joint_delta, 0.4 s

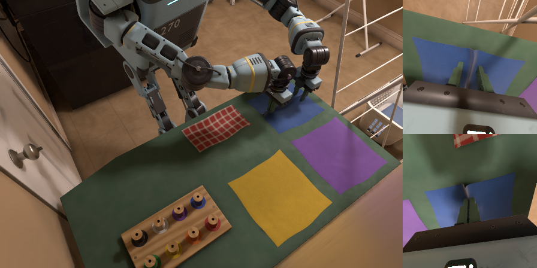R joints 85 -13 -75 49 57 -88 -19, 518 100 830, 1 0 -100, -98 21 -1, 2. L joints 77 36 -65 77 64 -88 -67, 555 263 813, 0 0 -100, 97 -24 0, 32. Torso joints 455. Base. Camera 806 -610 1645, -40 42 -81, 72 70 0

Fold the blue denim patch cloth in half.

R501498500496500501498499 L497500500499497508499495 B500500500
